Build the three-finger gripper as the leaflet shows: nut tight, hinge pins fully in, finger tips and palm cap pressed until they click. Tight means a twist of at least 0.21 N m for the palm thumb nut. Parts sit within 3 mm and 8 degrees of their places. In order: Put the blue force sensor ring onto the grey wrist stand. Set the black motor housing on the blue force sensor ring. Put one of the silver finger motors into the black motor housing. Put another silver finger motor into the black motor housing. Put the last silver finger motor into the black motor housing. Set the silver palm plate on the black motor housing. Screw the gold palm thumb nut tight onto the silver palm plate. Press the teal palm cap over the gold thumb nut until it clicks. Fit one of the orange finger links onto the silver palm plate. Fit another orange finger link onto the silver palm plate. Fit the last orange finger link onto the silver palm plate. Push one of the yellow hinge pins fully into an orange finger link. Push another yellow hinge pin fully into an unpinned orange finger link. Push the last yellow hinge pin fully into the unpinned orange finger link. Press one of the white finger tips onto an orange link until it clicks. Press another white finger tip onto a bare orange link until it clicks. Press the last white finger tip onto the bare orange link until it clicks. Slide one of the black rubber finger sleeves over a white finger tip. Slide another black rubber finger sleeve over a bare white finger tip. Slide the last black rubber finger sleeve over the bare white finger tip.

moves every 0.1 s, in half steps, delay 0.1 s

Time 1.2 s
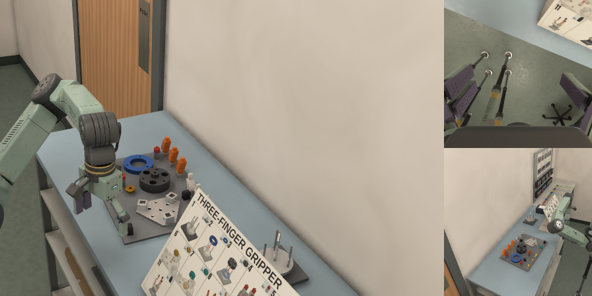C531 R448698486500600500580500440120e404659562

hold
R500500507e505512506
R503498520e514532515
R505498544e503544527
R506498569
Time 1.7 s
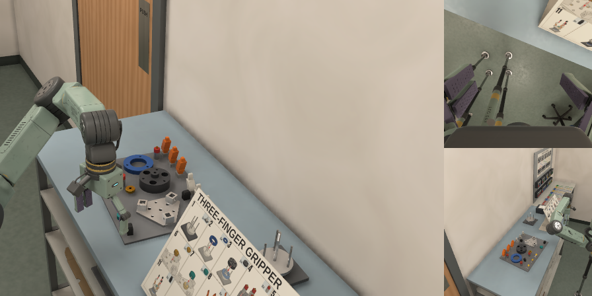C531 R448697491500600500580500440120e405664565

R502498596
R497498619e423532545
R488498632e392512540
R479496633e380500529
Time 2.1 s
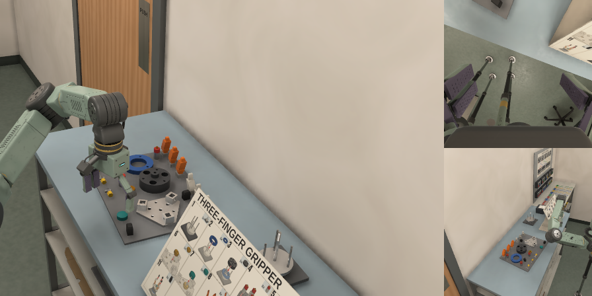C531 R448697514500600499580499440120e390671574

R467494630e377494516
R454496627e370488504
R439496624e371492497
R428494616e372494485
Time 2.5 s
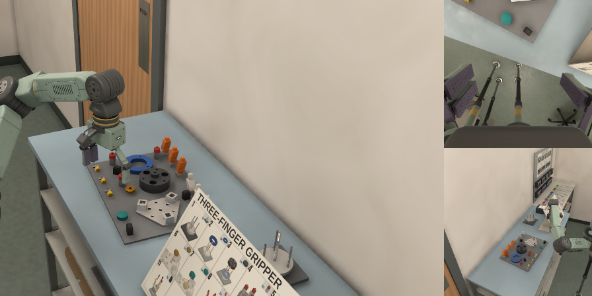C531 R439696541500600499580499440120e363670577

R415496606e373498477
R404496598e373494464
R396496585e372490451
R388496574e378490440
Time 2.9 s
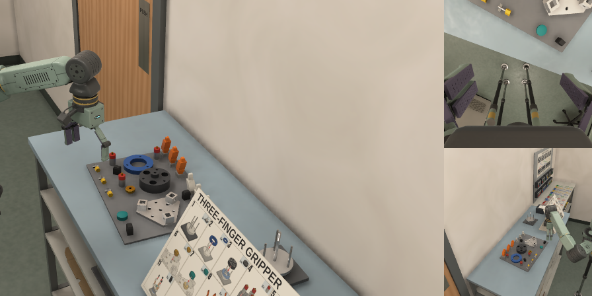C531 R419695562501600499580499440120e336670570

R391496561e395498440
R395496552e406496436
R413496538e428494442
R429496525e448502459
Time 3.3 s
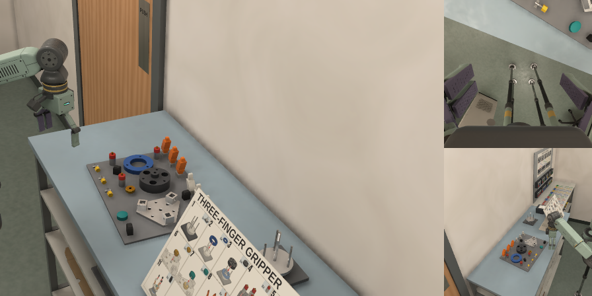C531 R398695572501600500580499440120e316670557

R450498518e466506472
R469502512e479496477
R484502505e487492483
hold
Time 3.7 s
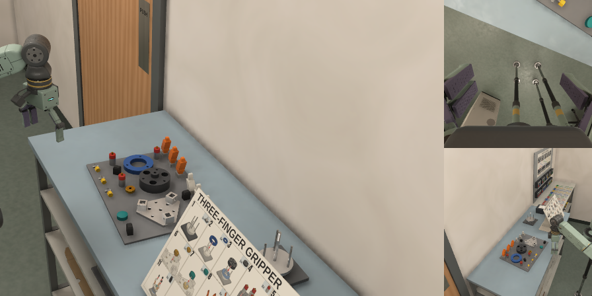C531 R390695575500600500580500440120e311670552

hold
R500500500
B503497495
B511491483
B521482466
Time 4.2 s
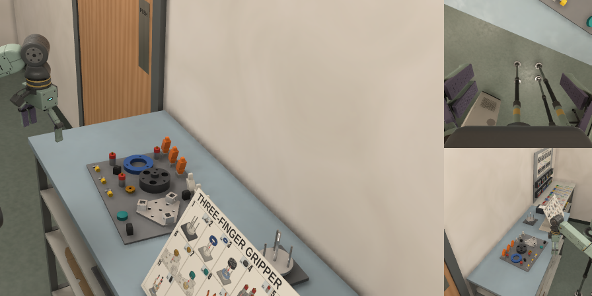C531 R392694575500600500579500439120e315670553

B530473451
B536466440
B539463435
B541462432
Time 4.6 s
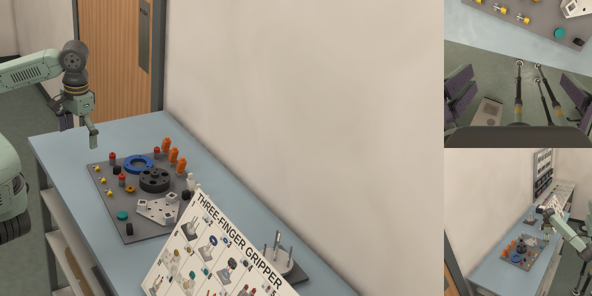C531 R427694568500600500569500428120e351670558

B538465437
B533470445
B524477458
B514487476
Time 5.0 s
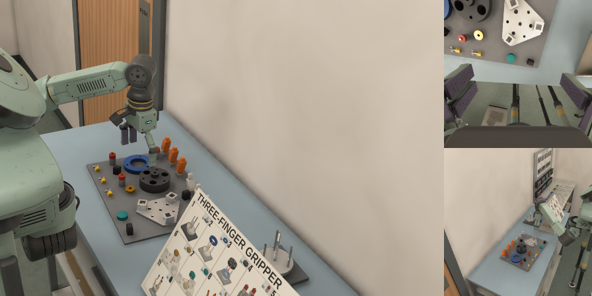C531 R468695553499600500556500417120e387670557

hold
hold
hold
hold
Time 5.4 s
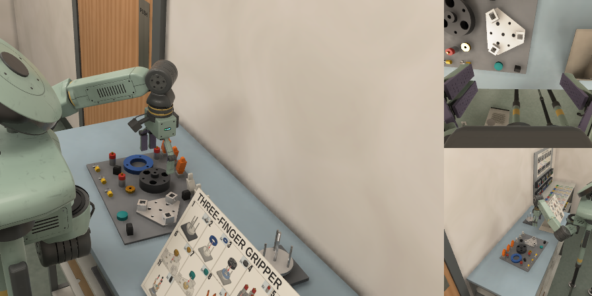C531 R472694550500600500553500415120e390670556

hold
hold
hold
R497504512500498500500
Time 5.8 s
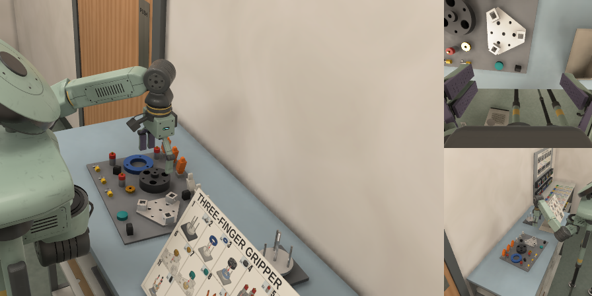C531 R473694550500600500553500415120e390670556

R493512525500494500500
R484524550500486500500e478514496
R478536573500476500500e462496479
R471546596500464500500e461496477
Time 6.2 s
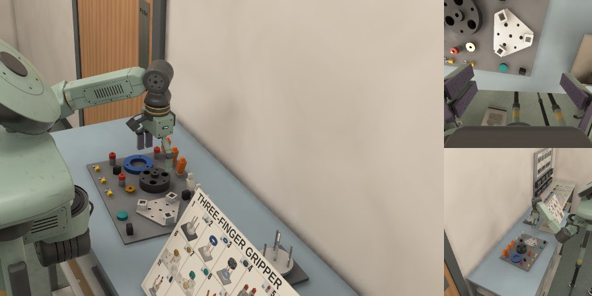C531 R470699559500600500561500421120e386671555

R464552613500454500500e466510486
R463556618500450500500
R462558622502446501500
R462558622502444501500
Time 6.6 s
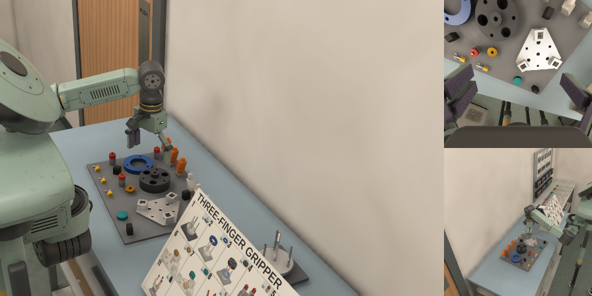C531 R462711584500600498585499448120e381675554

R462556620504446499500
R462560620504446499500
R464560621502450501500
R468560607502460501500
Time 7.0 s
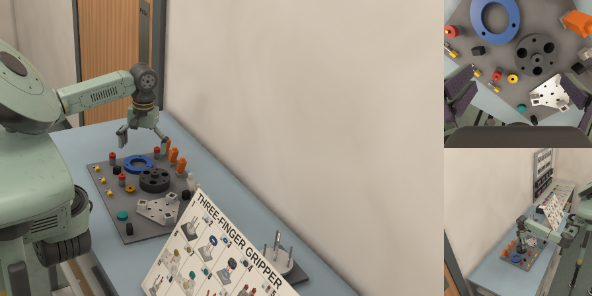C531 R454723609500600499599500483120e383681557

R473562588502470501500
R481562561504482501500
R491558539
R497544518
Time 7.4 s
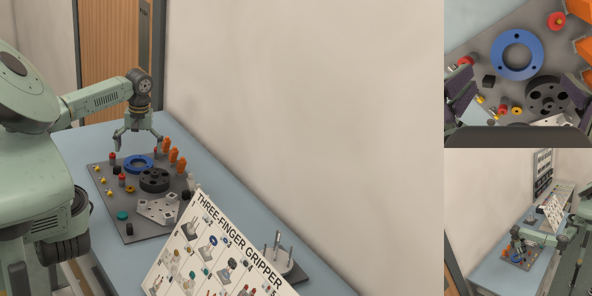C531 R450736623500600499600500497120e386687561

R501526504
R500512500
hold
hold
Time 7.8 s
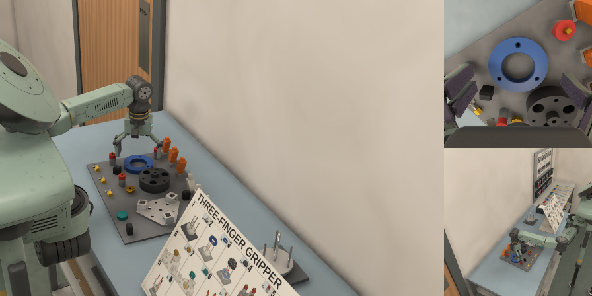C531 R450739624500600500600500497120e386689561

hold
R500508500
R500516500
R500528500
R499532502
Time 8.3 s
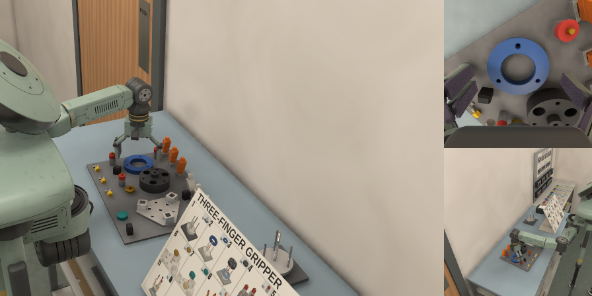C531 R450743624500600500600500497120e386691561

R499526502
R500518500
hold
hold
